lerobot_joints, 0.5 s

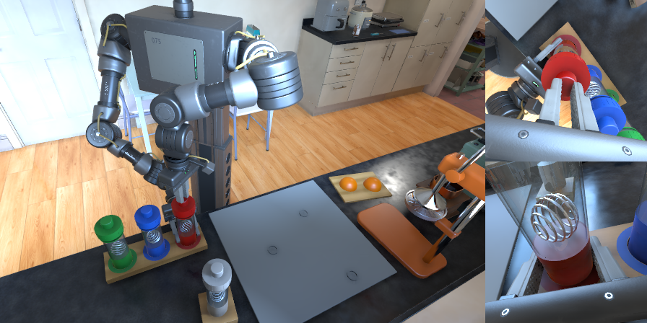R joints 41 -1 -108 75 34 -33 -129, 479 197 42, 67 66 -34, 70 -71 0, 56. L joints 106 27 -114 113 -69 7 -104, 479 196 232, 1 0 -100, 99 -14 1, 13. Torso joints 933. Base. Camera 945 514 835, -73 -22 -65, -34 94 5
{"right_j1.pos": 41.0, "right_j2.pos": -1.5, "right_j3.pos": -108.1, "right_j4.pos": 74.7, "right_j5.pos": 33.9, "right_j6.pos": -33.4, "right_j7.pos": -128.7, "right_grip.pos": 51, "left_j1.pos": 106.1, "left_j2.pos": 27.2, "left_j3.pos": -113.9, "left_j4.pos": 113.3, "left_j5.pos": -69.4, "left_j6.pos": 6.6, "left_j7.pos": -103.8, "left_grip.pos": 12, "t1.pos": 933.0, "forward.pos": 0.0, "left.pos": 0.0, "turn_left.pos": 0.0}

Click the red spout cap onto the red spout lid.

{"right_j1.pos": 40.5, "right_j2.pos": 1.3, "right_j3.pos": -110.0, "right_j4.pos": 80.9, "right_j5.pos": 38.4, "right_j6.pos": -35.7, "right_j7.pos": -132.6, "right_grip.pos": 69, "left_j1.pos": 108.9, "left_j2.pos": 27.7, "left_j3.pos": -113.0, "left_j4.pos": 115.1, "left_j5.pos": -70.4, "left_j6.pos": 9.4, "left_j7.pos": -102.5, "left_grip.pos": 48, "t1.pos": 933.1, "forward.pos": 0.0, "left.pos": 0.0, "turn_left.pos": 0.0}
